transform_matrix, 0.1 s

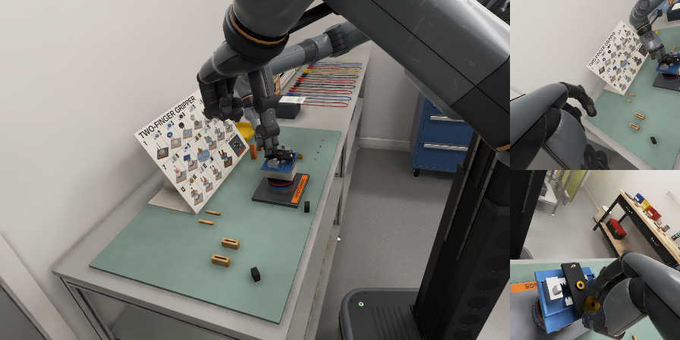R 489 -149 160, -1 3 -100, -42 91 3, 17, tips 16 29 123, 25 64 124, 6 61 124, -13 40 61. L 483 317 463, 0 -1 -100, -70 71 0, 32, tips 17 -13 109, 27 -79 110, 6 -44 75, -13 -40 67. Base. Camera 425 713 660, 11 -83 -55, -99 -7 -9
right matrix: -0.907 -0.420 -0.013 0.489 -0.421 0.907 0.026 -0.149 0.001 0.029 -1.000 0.160; gripper: 0.017; thumb: 0.016 0.029 0.123; index: 0.025 0.064 0.124; middle: 0.006 0.061 0.124; ring: -0.013 0.040 0.061
left matrix: -0.714 -0.700 -0.002 0.483 -0.700 0.714 -0.006 0.317 0.005 -0.003 -1.000 0.463; gripper: 0.032; thumb: 0.017 -0.013 0.109; index: 0.027 -0.079 0.110; middle: 0.006 -0.044 0.075; ring: -0.013 -0.040 0.067
base: 0.000 0.000 0.000

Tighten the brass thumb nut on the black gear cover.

right matrix: -1.000 0.020 0.008 0.488 0.020 0.999 0.032 -0.149 -0.007 0.032 -0.999 0.160; gripper: 0.002; thumb: 0.018 0.043 0.119; index: 0.024 0.056 0.122; middle: 0.006 0.055 0.121; ring: -0.013 0.040 0.058
left matrix: -0.714 -0.700 -0.001 0.483 -0.700 0.714 -0.005 0.317 0.004 -0.003 -1.000 0.463
